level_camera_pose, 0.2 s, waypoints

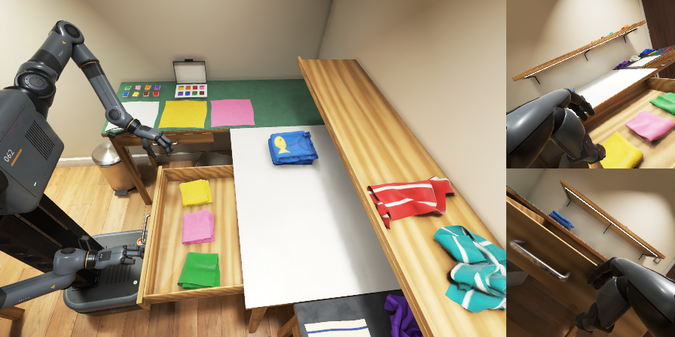R -419 1000 351, 51 85 13, 85 -52 12, 56, tips 17 10 124, 27 83 125, 6 83 124, -13 41 67. L -352 779 710, 32 91 -27, -94 33 2, 56, tips 17 -10 124, 27 -83 125, 6 -83 124, -13 -40 67. Base. Camera 1721, 4 77 64, 100 -5 0
R395750338551585513585448512056t500500500i500500500m500500500r500500500 L412695428532591473406533502056t500500500i500500500m500500500r500500500 B500500500

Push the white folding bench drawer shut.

R398750338551585514584447512056t500499500m500501500 Lr500500499
